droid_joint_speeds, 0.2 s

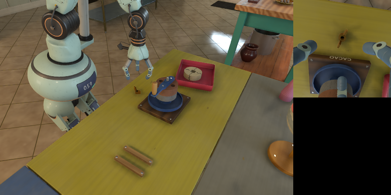R joints -11 10 134 -4 28 -46, 313 61 116, -1 -1 -100, 50 86 -1, 80, tips 0 -53 147, 39 22 147, -40 23 147. Torso joints 269. Base. Camera 679 -655 638, -31 70 -64, 90 43 3

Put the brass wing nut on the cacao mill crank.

[0.01, 0.45, 0.10, -0.09, -0.56, 0.09, 0.57, 0.000, 0.025, 0.000, -0.031, -0.018, 0.000, 0.030, -0.018, 0.000, 0.000, 0.000, 0.000, 0.00]
